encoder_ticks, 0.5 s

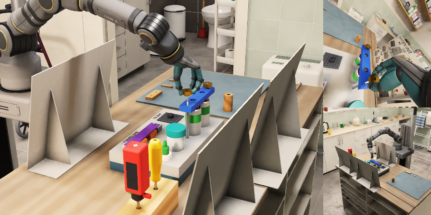R joints 16 47 16 62 25 56 -72, 625 29 207, -1 1 -100, 60 80 0, 21, tips 13 22 104, 20 55 105, 6 56 105. Torso joints 583. Base. Camera 1129 -1123 689, -42 82 -39, 89 45 -1
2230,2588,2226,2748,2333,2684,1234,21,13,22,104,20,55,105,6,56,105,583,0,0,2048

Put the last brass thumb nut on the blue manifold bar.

2230,2589,2227,2752,2334,2679,1232,6,14,38,100,19,47,103,5,47,102,583,0,0,2048
